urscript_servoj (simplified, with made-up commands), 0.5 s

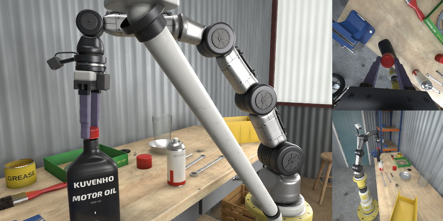R joints -54 27 2 60 -1 86 -162, 298 409 244, 6 4 -100, 60 -80 0, 39. Camera -191 669 362, 68 -72 -14, -73 -68 -2
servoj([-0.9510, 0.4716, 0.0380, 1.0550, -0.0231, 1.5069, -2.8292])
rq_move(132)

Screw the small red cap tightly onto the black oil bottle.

servoj([-0.9755, 0.3313, 0.1008, 1.2301, -0.0768, 1.2778, -2.7903])
rq_move(255)
